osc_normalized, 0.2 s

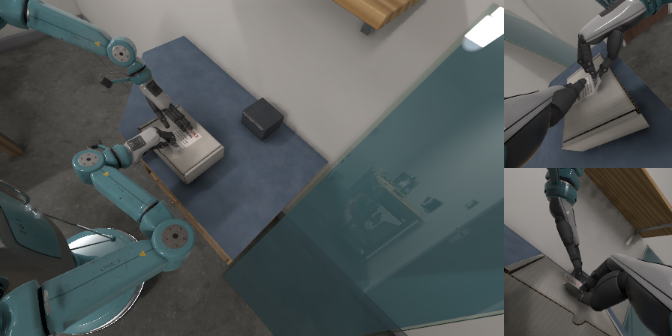R 547 -17 93, 64 -2 -77, 76 -11 64, 0, tips 15 39 123, 20 49 125, 5 52 124. L 594 85 74, -1 3 -100, -30 95 3, 29, tips 55 -104 74, 26 -144 96, 4 -153 102. Base. Camera 385 -418 735, 42 22 -88, 70 -69 16

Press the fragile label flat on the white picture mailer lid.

[0.000, 0.000, 0.000, 0.000, 0.000, 0.000, 1.00, 0.000, 0.000, 0.000, 0.000, 0.000, 0.000, 0.000, 0.000, 0.000, -0.005, -0.005, -0.068, 0.004, 0.005, -0.016, 0.39, 0.000, 0.000, 0.000, 0.000, 0.000, 0.000, 0.000, 0.000, 0.000, 0.000, 0.000, 0.000]
